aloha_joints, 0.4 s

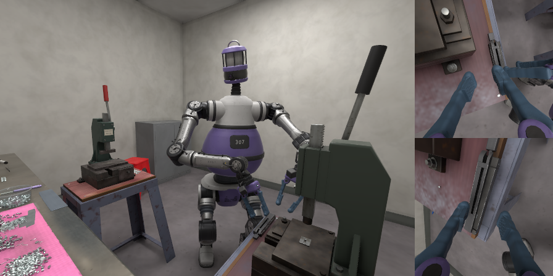R joints 45 20 -66 87 40 -64 -75, 539 -21 692, 36 33 -87, -62 -61 -49, 48. L joints 59 8 -50 55 -114 80 -11, 622 40 768, 4 -44 -90, -68 -67 30, 28. Torso joints 159. Camera 1209 -319 1107, -98 12 -16, 12 99 1
[1.026, 0.146, -0.878, 0.958, -1.992, 1.396, -0.183, 0.28, 0.785, 0.342, -1.159, 1.521, 0.694, -1.110, -1.306, 0.48, 0.159]

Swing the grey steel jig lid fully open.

[0.990, 0.072, -1.022, 1.021, -2.197, 1.282, -0.029, 0.28, 0.637, 0.509, -1.124, 1.751, 0.568, -0.919, -1.236, 0.48, 0.159]
